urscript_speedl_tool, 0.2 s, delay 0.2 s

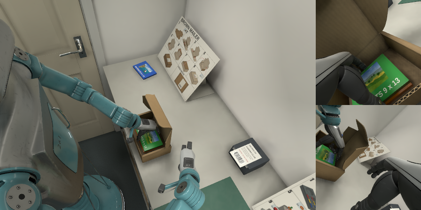R 122 782 330, 9 93 35, 14 -36 92, 86, tips 15 -4 125, 21 97 126, 4 97 125. L -24 895 499, 0 100 0, -93 0 -38, 64, tips 15 7 124, 15 -99 125, 6 -45 62. Base. Camera 1781, 2 79 61, 100 -2 0

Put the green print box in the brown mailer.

speedl(in_tool([0.000, 0.000, 0.000, 0.00, 0.00, 0.00]), a=5) # right
rq_move(27) # right
set_thumb([0.000, 0.000, 0.000]) # right
set_index([0.000, 0.000, 0.000]) # right
set_middle([0.000, 0.000, 0.000]) # right
speedl(in_tool([-0.001, 0.010, -0.149, 0.00, 0.00, 0.00]), a=5) # left
rq_move(76) # left
set_thumb([0.000, 0.015, -0.005]) # left
set_index([0.000, -0.010, -0.004]) # left
set_middle([0.000, 0.000, 0.000]) # left
set_base([0.000, 0.000, 0.00])
